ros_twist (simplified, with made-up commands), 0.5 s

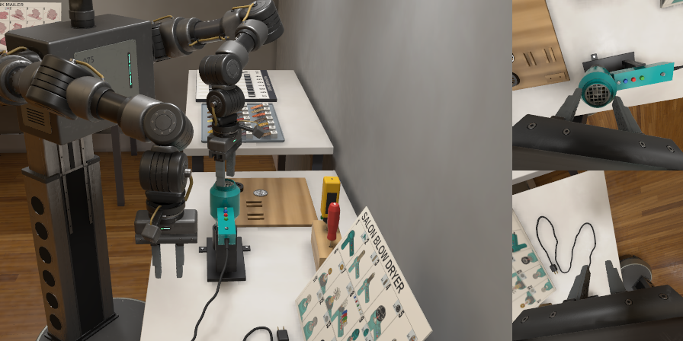R 669 -366 251, 0 0 -100, -78 -62 0, 29. L 481 62 228, 0 0 -100, 25 -97 0, 56. Base. Camera 1314 -1043 900, -50 75 -43, 82 56 2

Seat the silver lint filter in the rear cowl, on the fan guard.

right_twist: {linear: {x: 0.000, y: 0.000, z: 0.000}, angular: {x: 0.00, y: 0.00, z: 0.00}}
right_gripper: {position: 0.029}
left_twist: {linear: {x: -0.001, y: 0.000, z: 0.009}, angular: {x: 0.00, y: 0.00, z: 0.00}}
left_gripper: {position: 0.056}
cmd_vel: {linear: {x: 0.000, y: 0.000}, angular: {z: 0.000}}
